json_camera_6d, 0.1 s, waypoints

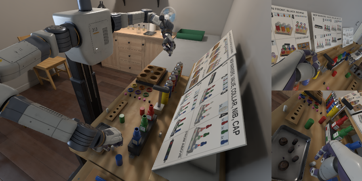R -107 248 618, 1 80 60, 67 -45 59, 13, tips 15 27 125, 15 66 126, 6 43 75, -10 40 66, -22 39 60. L 161 -228 835, -56 83 -3, -68 -43 59, 0, tips 33 -78 95, 28 -110 121, 5 -40 64, -9 -38 59, -22 -37 55. Base. Camera 601, -1 -80 -60
{"right": {"position": [-0.107, 0.248, 0.618], "rotation": [-0.738, -0.398, 0.545, 0.675, -0.446, 0.589], "gripper": 0.013, "thumb": [0.015, 0.027, 0.125], "index": [0.015, 0.066, 0.126], "middle": [0.006, 0.043, 0.075], "ring": [-0.010, 0.040, 0.066], "little": [-0.022, 0.039, 0.060]}, "left": {"position": [0.161, -0.228, 0.835], "rotation": [-0.479, -0.353, -0.804, -0.677, -0.434, 0.594], "gripper": 0.000, "thumb": [0.033, -0.078, 0.095], "index": [0.028, -0.110, 0.121], "middle": [0.005, -0.040, 0.064], "ring": [-0.009, -0.038, 0.059], "little": [-0.022, -0.037, 0.055]}, "base": [0.000, 0.000, 0.000]}

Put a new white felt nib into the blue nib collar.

{"right": {"position": [-0.107, 0.252, 0.621], "rotation": [-0.736, -0.402, 0.545, 0.677, -0.442, 0.589], "gripper": 0.012, "thumb": [0.015, 0.027, 0.125], "index": [0.015, 0.066, 0.126], "middle": [0.006, 0.044, 0.075], "ring": [-0.010, 0.040, 0.066], "little": [-0.021, 0.040, 0.060]}, "left": {"position": [0.161, -0.228, 0.834], "rotation": [-0.480, -0.343, -0.808, -0.687, -0.426, 0.589], "gripper": 0.000, "thumb": [0.033, -0.078, 0.095], "index": [0.028, -0.112, 0.121], "middle": [0.005, -0.041, 0.064], "ring": [-0.010, -0.038, 0.058], "little": [-0.022, -0.037, 0.054]}, "base": [0.000, 0.001, 0.000]}
